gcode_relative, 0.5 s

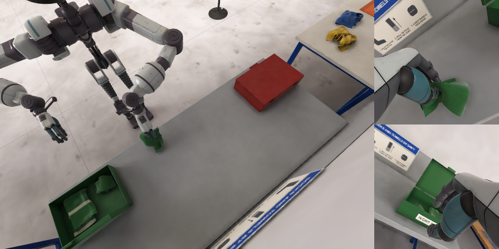R 509 -443 1052, 53 -1 -85, 84 -2 53, 45, tips 21 25 153, 30 90 155, 6 91 155. L 763 -21 958, 4 1 -100, -100 1 -4, 4, tips 15 -59 150, 31 -82 153, 7 -86 154. Base. Camera 1300 -29 1988, -38 20 -90, 60 80 -7

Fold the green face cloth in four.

T1 G91 G1 X31.2 Y74.1 Z-25.3 A-0.4 B-6.5 C-0.1 S44.7
T2 G91 G1 X0.0 Y0.0 Z0.0 A0.0 B0.0 C0.0 S0.0
